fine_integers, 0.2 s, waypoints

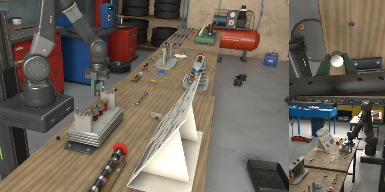R 308 115 893, 0 0 -100, 100 0 0, 31. Base. Camera 840 -980 1400, -24 89 -40, 96 28 5
30772,11455,89339,-22216,-22161,1,3072,0,0,0

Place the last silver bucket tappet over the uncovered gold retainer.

32307,9197,94024,-22229,-22168,32,0,8,9,0
